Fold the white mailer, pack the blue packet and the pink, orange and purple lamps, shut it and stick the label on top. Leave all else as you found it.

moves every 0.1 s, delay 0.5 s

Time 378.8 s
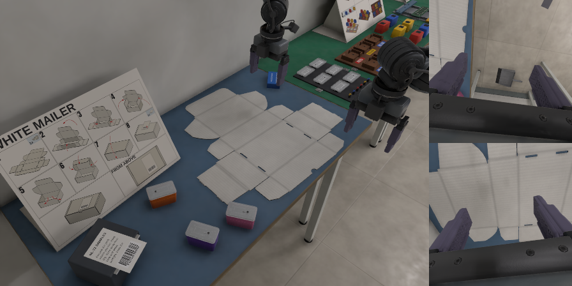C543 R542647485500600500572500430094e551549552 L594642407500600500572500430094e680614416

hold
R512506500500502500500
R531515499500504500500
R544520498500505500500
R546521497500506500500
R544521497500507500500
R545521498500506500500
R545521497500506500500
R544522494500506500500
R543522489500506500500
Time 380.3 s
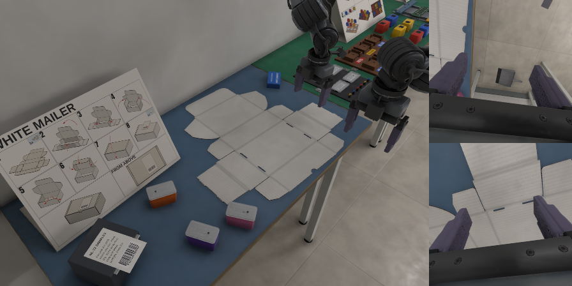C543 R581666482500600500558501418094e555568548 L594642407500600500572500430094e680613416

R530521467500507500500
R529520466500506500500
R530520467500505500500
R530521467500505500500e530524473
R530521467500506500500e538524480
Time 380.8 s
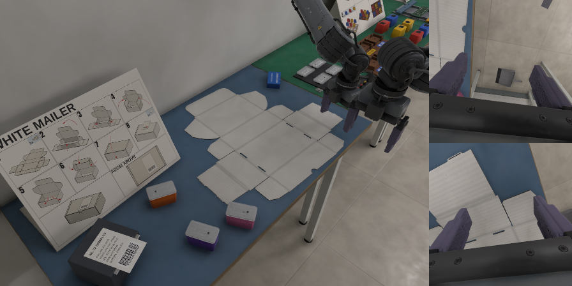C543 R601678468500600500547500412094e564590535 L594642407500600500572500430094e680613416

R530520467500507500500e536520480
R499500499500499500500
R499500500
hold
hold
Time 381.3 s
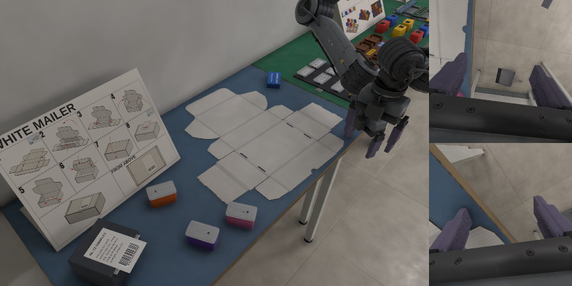C543 R618690449500600500537500407094e578606517 L594642407500600500572500430094e680613416

hold
L500499500
R500496500e500496501 L500496500e500496500
R500489500e500488501 L500489500e500488500
R500481500e500481501 L500481500e500481500
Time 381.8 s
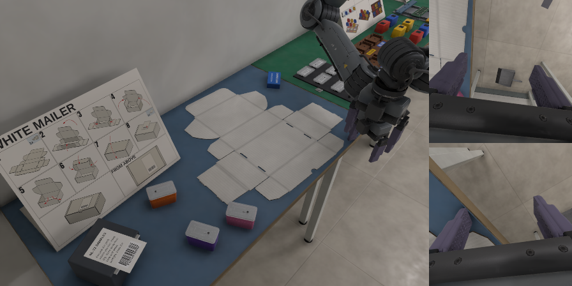C543 R618691449500600501537501407094e582609514 L594642407500600500572500430094e680613416

R500476500e501479500 L500476500e499479500
R500474499e502480500 L500474500e498479499
R500477499e501481500 L500477500e499479499
R500480500e500480500 L500481500e500480500
R500485501e498479500 L500486500e501481501
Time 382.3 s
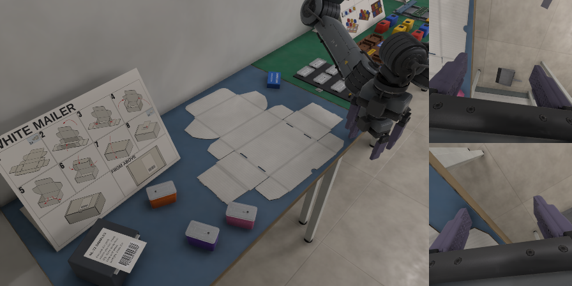C543 R618687449500600501537501407094e582606515 L595638407500600500572500430094e680611416

R500493500e497485500 L500492500e501487501
L500498500
hold
hold
hold
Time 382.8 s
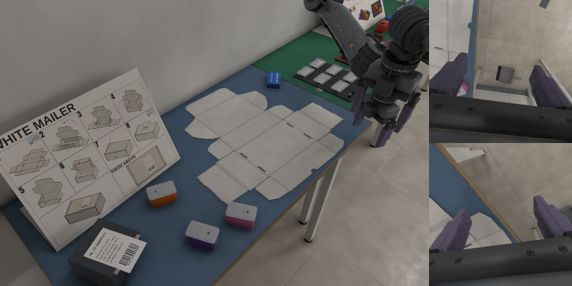C543 R618674449500600501537501407094e582595515 L594625407500600500572500430094e680599416

hold
Le500500495
Le500499490
Le500499488
Le500499488
hold
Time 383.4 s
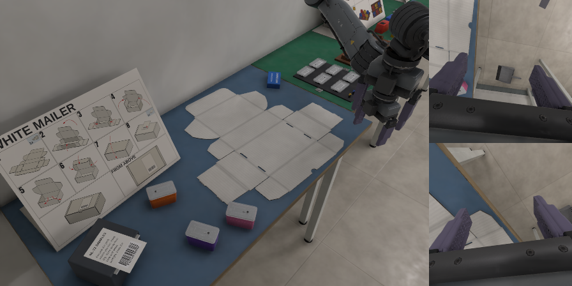C543 R618673449500600501537501407094e582591515 L594624407500600500572500430094e680596416

hold
hold
B501500499
B504499493
B509498483
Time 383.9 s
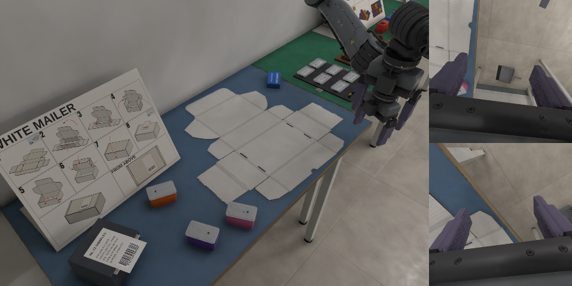C543 R618673449500600501537501407094e582591515 L594624407500600500572500430094e680596411

B515497472
B520496462
B525494453
B530493445
B534492439
B536491433
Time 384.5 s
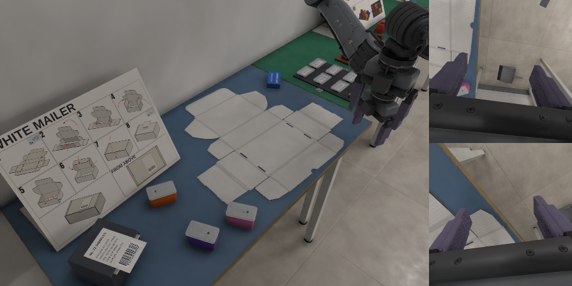C543 R616673449500600501535501406094e581591516 L592624408500600500570500429094e677596409

B538490428
B540490425
B541489424
B541489423
B540490425
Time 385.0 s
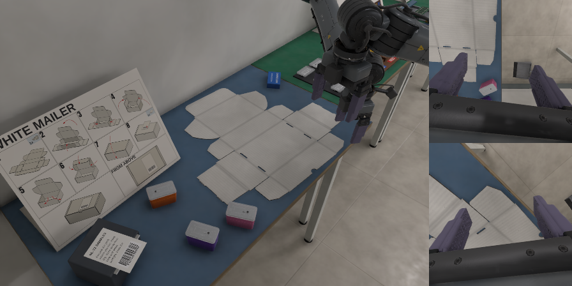C543 R600673452500600501516501401094e579591524 L568624416500600500555500417094e653596401

B538490428
B536491433
R501500501500500501500 B533492438
B529493445
B525494454
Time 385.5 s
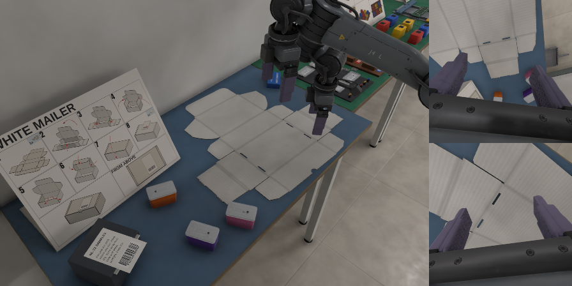C543 R578673462500600501487501401094e578591538 L536624437500600500529500404094e613596399

B520495463
B515497472
B509498482
B504499492
hold
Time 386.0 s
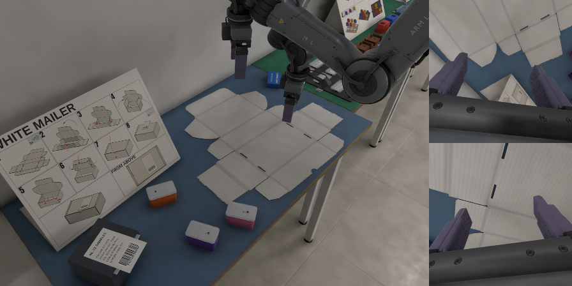C543 R561673477500600501462501407094e581591550 L515624463500600500504500400094e580596406

hold
hold
hold
hold
R500500498
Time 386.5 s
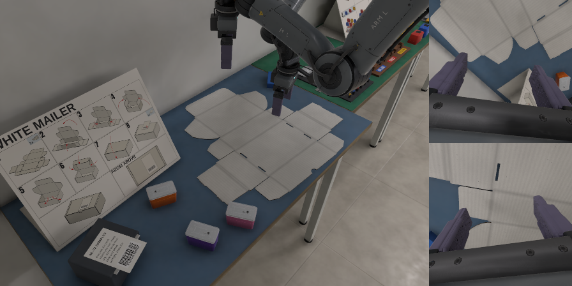C543 R557673483500600501454501411094e583591554 L509624474500600500494500400094e568596411

R499500495499500501500
R498500489498501502500e505502498
R497499484497502503500e509504495
R496498479497503504500e511505494
R494497478497503504500e512505493
R494497477497504504500e514505492
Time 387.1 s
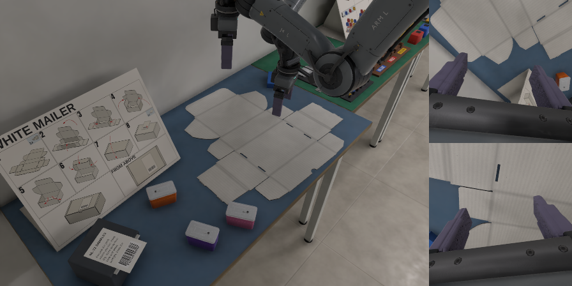C543 R557673483500600501454501411094e583591554 L509624473500600500494500400094e568596411

R494496478497505505500e516506492
R495494480498506504500e517506492
R496493484499507503500e518505490
R497493488500507502500e518504490
R500494492501507500500e518503490
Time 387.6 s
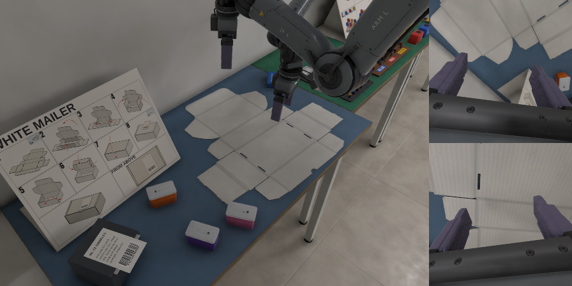C543 R555673473494600496451494413094e588593550 L509624473500600500494500400094e568596411

R503495496501508499500e518502490
R505496499501508498500e517502491
R508497502502507496500e516502491
R510497503502506495500e514501491
R511497503501506496500e512500493
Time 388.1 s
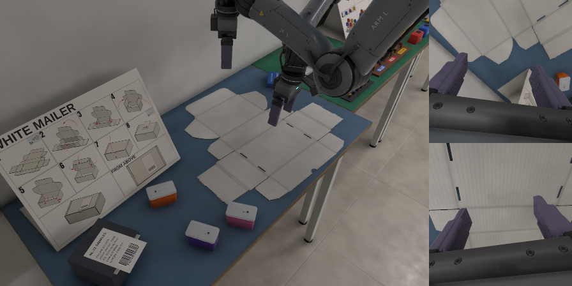C543 R552670463488599495441489420094e598597544 L509624473500600500494500400094e568596411

R510498504501505496500
R510499503501504496500
R506499502501503498500
R503500501500501499500
R501500500500500499500
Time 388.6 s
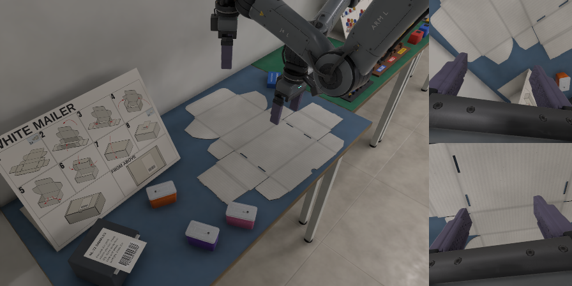C543 R556667463494600499430495429094e608598538 L509624473500600500494500400094e568596411

hold
R500500500
hold
hold
hold
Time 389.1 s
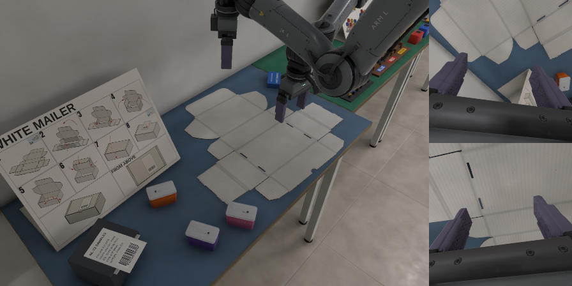C543 R560667464500600500425500434094e613598536 L509624473500600500494500400094e568596411

L499500500500500501500
L494501502499502503500
L487502506498504508500
L478502510498506513500e488497494
L472502514498509517500e484496493
L469504520499512520500e479494490
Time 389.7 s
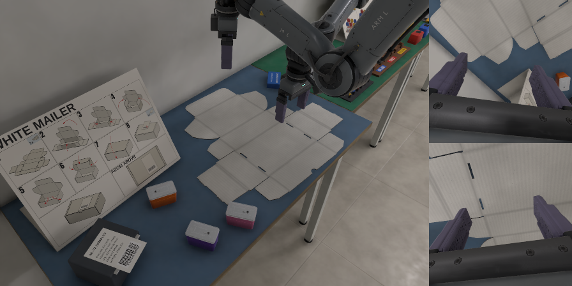C543 R560667464500600500425500434094e613598536 L509624473500600500494500400094e568596411

L469506524500516522500e475491487
L472509527502519521500
L478515527503522518500
L485523523502524513500e469484482
L494532514501525507500e467480481
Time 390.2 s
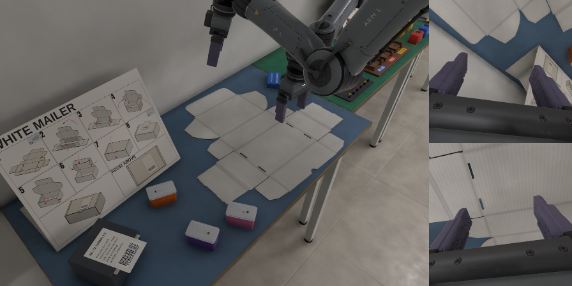C543 R560667464500600500425500434094e613598536 L498625479477597497483493402094e562594409

L501540499500524499500e469478480
L507547481498521492500e472477479
L510548463495517487500e474477480
L511545447492512484500e476476481
L511537436489506482500e479476483
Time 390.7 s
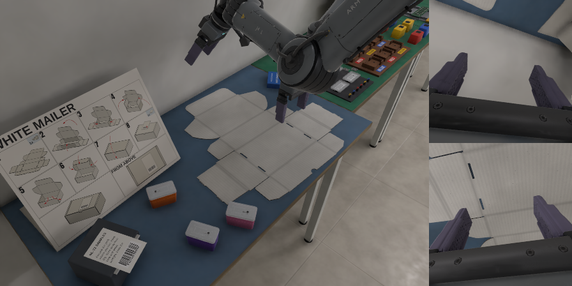C543 R560667464500600500425500434094e613598536 L486634492449585515449485415094e546587401

L510528432488502482500e482477485
L508519434489499483500e485479487
L506511441490497485500e488483490
L505505454491496489500e491487494
L504502469493497492500e494491497
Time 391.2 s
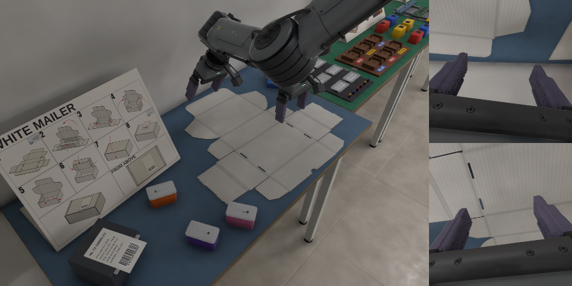C543 R560667464500600500425500434094e613598536 L491659474472594520423491437094e531574390

L502501485497498496500e497496500
hold
hold
hold
L500499500500500500460
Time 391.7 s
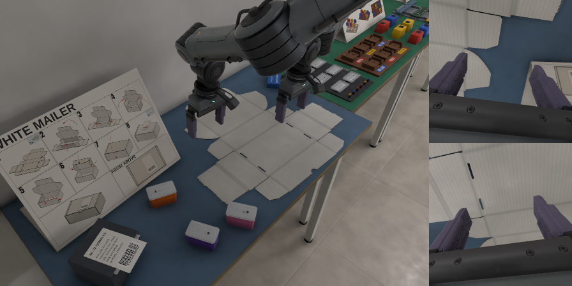C543 R560667464500600500425500434094e613598536 L494667443498600502424499434094e524564382

L500499500500500500460
L500500500500500500460
hold
L500500500500500500460
L500500500500500500460
L500500500500500500460
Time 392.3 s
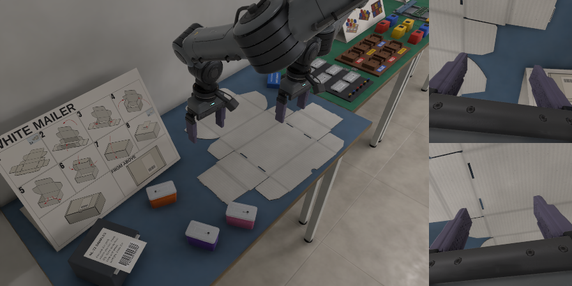C543 R560667464500600500425500434094e613598536 L495667441500600500425500434094e523563382

L500500500500500500460
L500500500500500500469
hold
hold
hold
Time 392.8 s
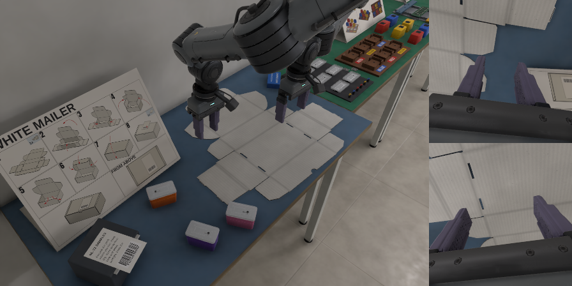C543 R560667464500600500425500434094e613598536 L495667441500600500425500434038e523563382

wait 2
R503522494 L504520494
R506542489e503503480 L507538490499500499500
R506542491e505503479 L508541492
R502534498 L502534498
R499526502 L499527501
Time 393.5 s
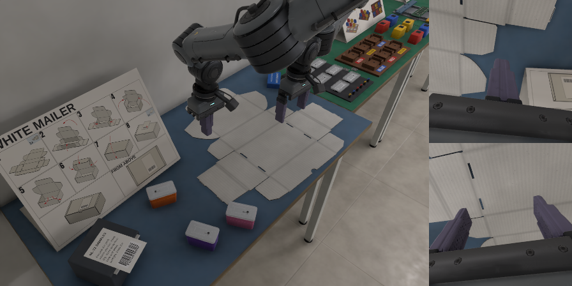C543 R560667464500600500425500434094e613598536 L495667441500600500425500434000e523563382

R500520500 L500520500
R501514499 L502515500
R500509500 L502510501
R500509501 L503505503
R500511501 L504502503
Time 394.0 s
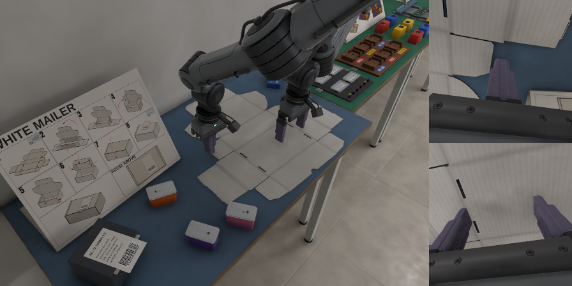C543 R562686461500600500425500434094e614599528 L497684438501600499425500434000e527569387

L504501503
L505499503
L505496504
L505493504
L505489504
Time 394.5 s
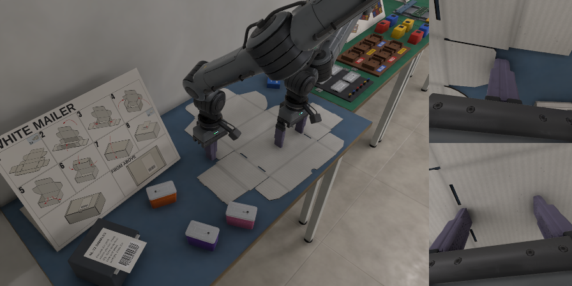C543 R562690461500600500425500434094e614599525 L498690439501600499425500434000e530573392

L506487505
L508486506
L509485508
L512484510e496494493
L514484512
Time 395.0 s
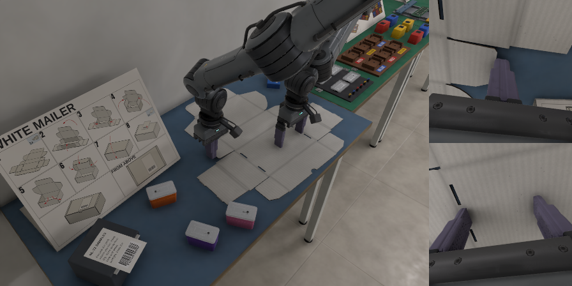C543 R562690461500600500425500434094e614599525 L498688439500600498425499433000e529572391

L516485514
L518487516
L520491517
L521495518
L522499519
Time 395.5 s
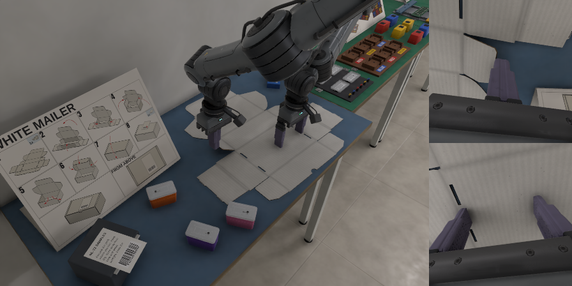C543 R562690461500600500425500434094e614599525 L501680442500600498425499433000e527570387

L522503519
L521508518
L520511517
L518513515
L516515513
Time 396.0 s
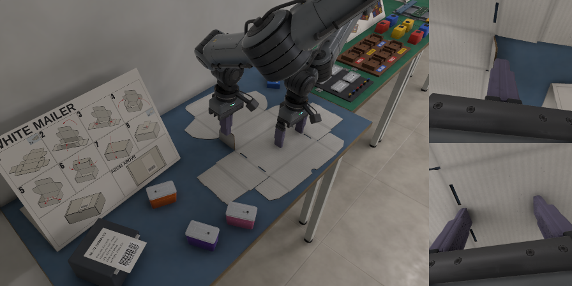C543 R562690461500600500425500434094e614599525 L510673450501600499425500433000e527570387

L512519510
L508520506
L505517503
L502511501e502501506
L501505499
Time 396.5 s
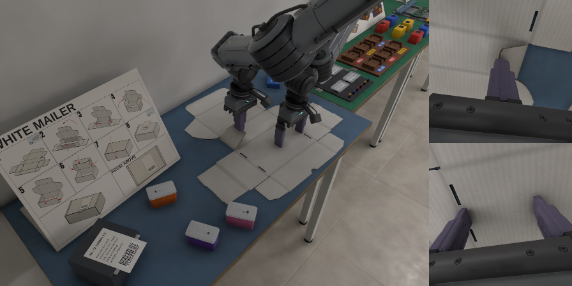C543 R562690461500600500425500434094e614599525 L521679460501600499425500434000e531575394

L500498498
L502482492
L505467484
L506474468
L508488456e498492454
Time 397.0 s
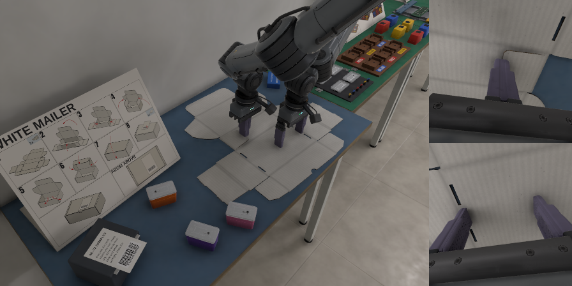C543 R562690461500600500425500434094e614599525 L525687463501600499425500434000e535578400

L509496451e502491453
L508498454500500500500e505492456
L505499471
L502500490
hold
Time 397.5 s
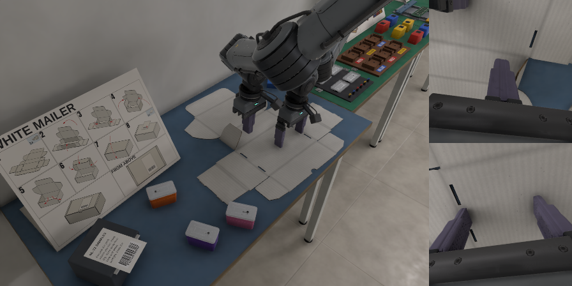C543 R562690461500600500425500434094e614599525 L527677453500600500425500433000e532576389

hold
hold
hold
hold
L499500498
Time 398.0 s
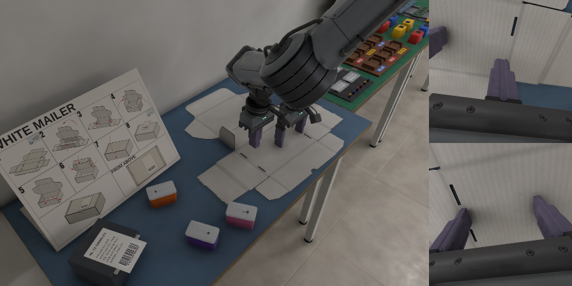C543 R562690461500600500425500434094e614599525 L530676438500600500425500434000e534572371

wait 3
L504499478
L508499457
L509499448
L506500451e512483459
L501502450
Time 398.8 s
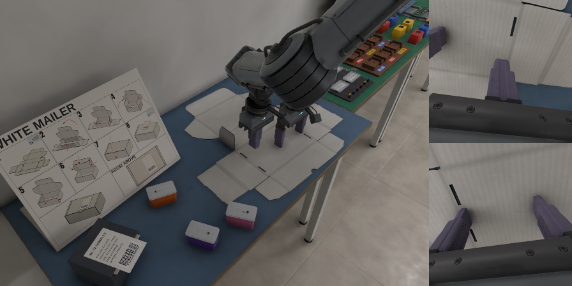C543 R562690461500600500425500434094e614599525 L530676438500600500425500434000e534572371

L497505452
L495516460
L494526471
L497525485
L499520495
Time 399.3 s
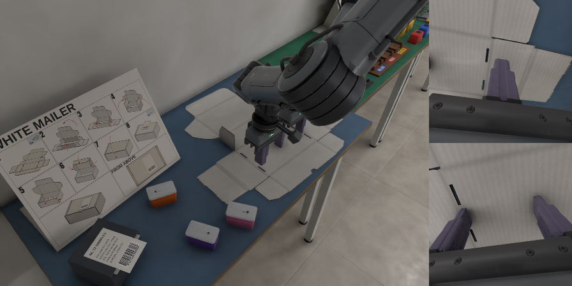C543 R562690461500600500425500434094e614599525 L533676418500600500425500434000e539567353

L500515499
L502510500e498504506
L503505502
L504501504
L505500503
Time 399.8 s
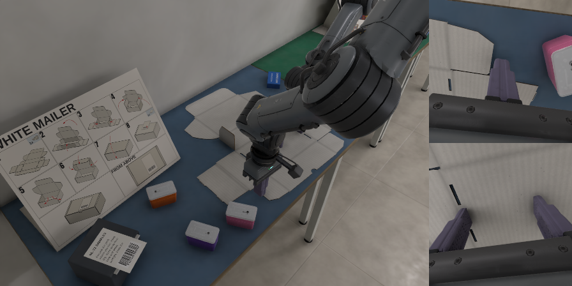C543 R562690461500600500425500434094e614599525 L531685399501600500425500434000e545565345

L503498502
L503496502
L504493503
L504489503
L505487504
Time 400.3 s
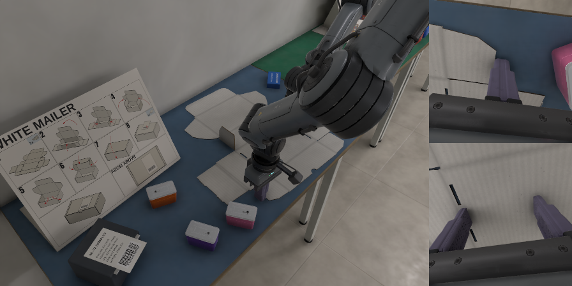C543 R562690461500600500425500434094e614599525 L532690400500600500425500434000e545567347

L506486505
L508485507
L510484509
L513484510
L515486513
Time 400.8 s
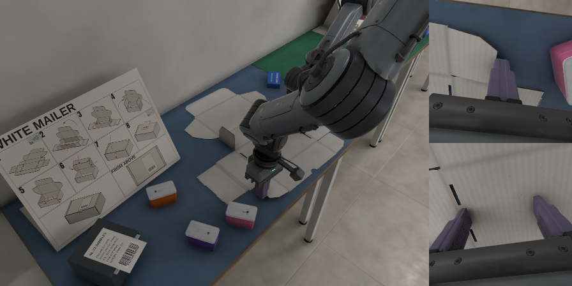C543 R562690461500600500425500434094e614599525 L533687400500600499425499434000e545566346

L517488514
L519490516e498502504
L520494517e497505507
L521498518
L522502519
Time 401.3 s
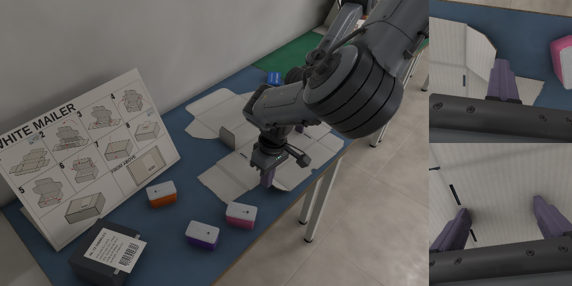C543 R562690461500600500425500434094e614599525 L536678403500600499425499433000e545563343

L522507519
L520510517
L518513515
L516516512
L512519509
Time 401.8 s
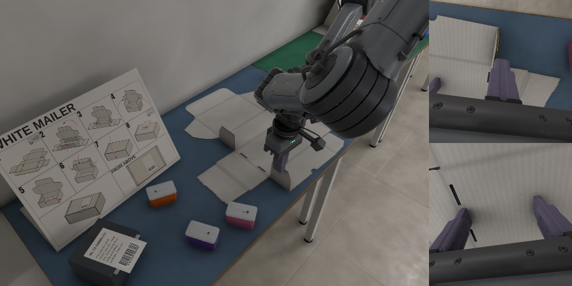C543 R562690461500600500425500434094e614599525 L546673412500600499425500433000e544566346

L508521506
L505517503e500506510
L502511501
L500505500
L500502499
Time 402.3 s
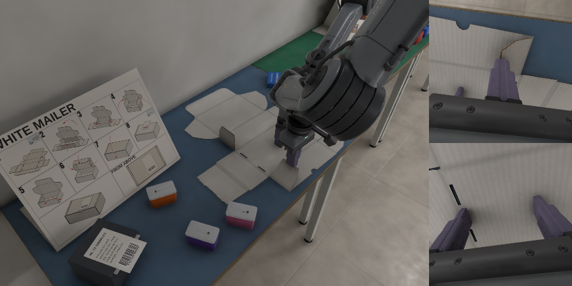C543 R562690461500600500425500434094e614599525 L557680422500600500425500434000e546574353

hold
hold
L498485499500508500500
L497472499500516500540
L493475501500518500540
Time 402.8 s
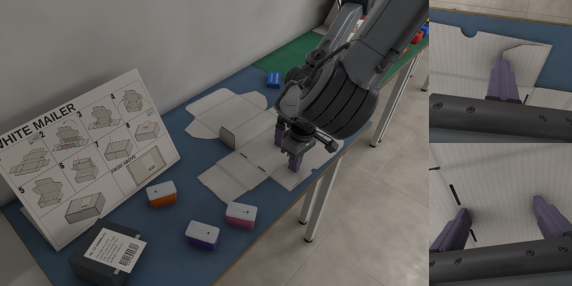C543 R562690461500600500425500434094e614599525 L559687424500600500425500434000e547577358

L492483503500519500540
L491490504500519500540
L491495503500518500540e486493509
L491497504500518500540
L490498504500518500540
L490499504500518500538
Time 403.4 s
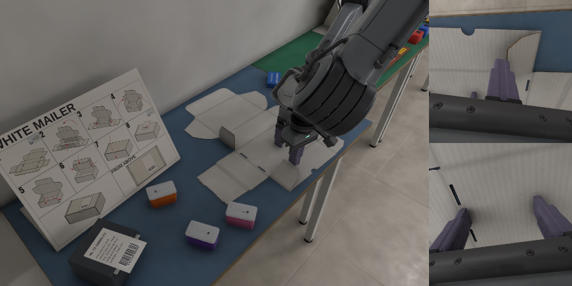C543 R562690461500600500425500434094e614599525 L558679424500600500414500449000e544573356

L489500504500518500500
L489500504500518500500
L489499504500518500500
L490500504500518500500e488493512
L490501505500518500500
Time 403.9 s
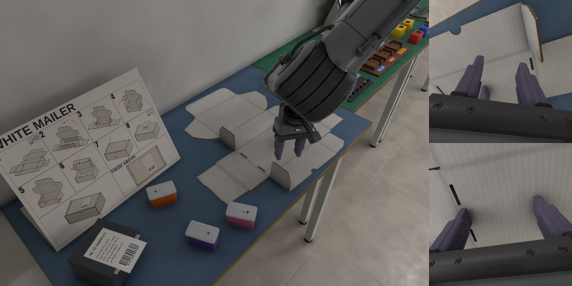C543 R562690461500600500425500434094e614599525 L553676427500600500402500483057e537570360

L490503505500518500500
L490504505500518500500
L488507505499518501500
L488509507500518500500
L489511507500518500500
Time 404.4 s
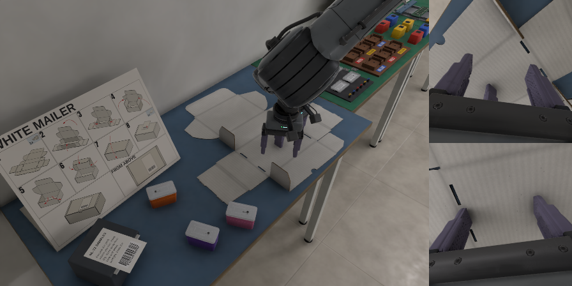C543 R562690461500600500425500434094e614599525 L547675430500600500402500518080e531566366

L489511506500518500500
L490512507500518500500e493498519
L490513506500517500500
L494515503500510500500
L498517499
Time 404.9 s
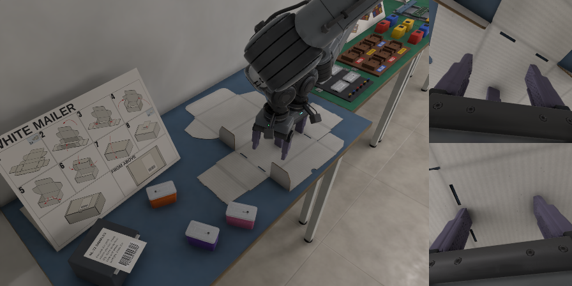C543 R562690461500600500425500434094e614599525 L541679433500600500414500551080e527565373

L500515499
R500508501 L500511499
R501494502 L500509499
R502478505500500500460 L500511499
R504471517500500500460 L500512499
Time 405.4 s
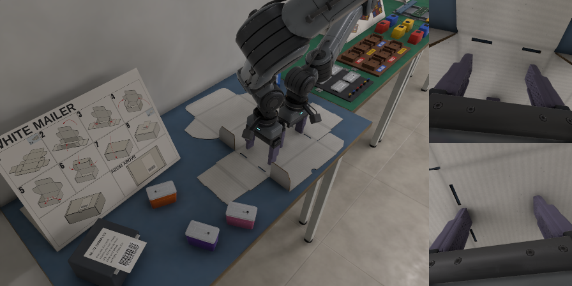C543 R562690461500600500425500434094e614599525 L535686437500600500433500575080e524565382

R507477529500500500460
R509486536500500500460
R510492539500500500460
R510494541500500500460
R510494541500500500460
